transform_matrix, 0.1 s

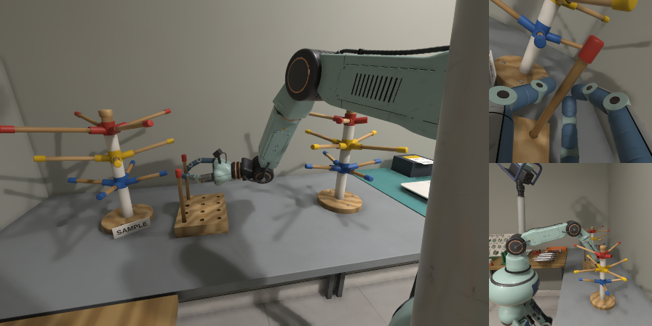R 582 404 130, 20 98 -5, 98 -20 0, 16, tips 0 -28 147, 8 5 147, -9 3 147. Base. Camera -135 335 401, 93 -16 -33, -18 -98 -2
matrix: 0.006 0.979 0.202 0.582 0.045 -0.202 0.978 0.404 0.999 0.003 -0.045 0.130; gripper: 0.016; thumb: 0.000 -0.028 0.147; index: 0.008 0.005 0.147; middle: -0.009 0.003 0.147
base: 0.000 0.000 0.000

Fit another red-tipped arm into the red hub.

matrix: 0.006 0.979 0.203 0.582 0.045 -0.203 0.978 0.405 0.999 0.003 -0.045 0.130; gripper: 0.015; thumb: 0.000 -0.027 0.148; index: 0.009 0.005 0.147
